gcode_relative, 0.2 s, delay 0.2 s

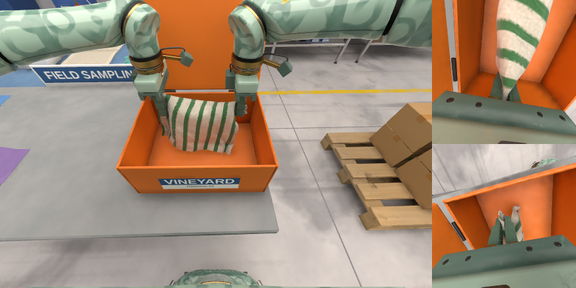R 536 -67 151, 0 0 -100, -100 1 0, 7. L 535 148 153, 0 -1 -100, -100 0 0, 8. Base. Head 0 52. Camera 162 0 469, 62 0 -78, 0 -100 0

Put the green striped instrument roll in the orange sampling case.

T1 G91 G1 X-2.8 Y0.1 Z-12.3 A0.0 B0.0 C0.0 S5.3
T2 G91 G1 X-2.9 Y-0.1 Z-12.5 A0.0 B0.0 C0.0 S4.2
